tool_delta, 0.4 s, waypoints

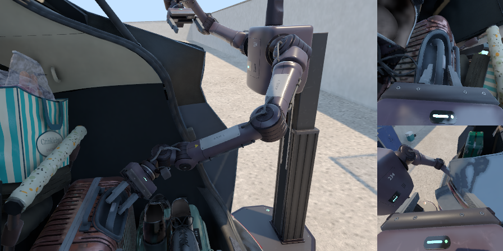R 3 3 1137, 37 57 -73, -89 -1 -46, 110. L -225 465 604, -60 35 -72, -47 -88 -3, 37. Camera 1375, -1 35 93, 100 3 0

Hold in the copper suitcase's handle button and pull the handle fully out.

R500500501500500500500 L500501500499499501463
